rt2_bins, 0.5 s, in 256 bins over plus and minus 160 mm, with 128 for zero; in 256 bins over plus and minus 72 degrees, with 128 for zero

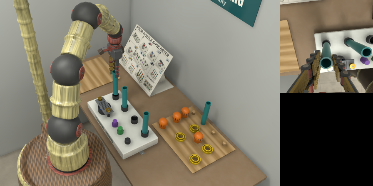R 367 526 1001, -1 -1 -100, 17 -98 1, 28. Base. Camera 27 -809 2144, 25 68 -69, 95 -31 4

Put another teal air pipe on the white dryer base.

0 129 128 125 129 129 128 207 128 128 128
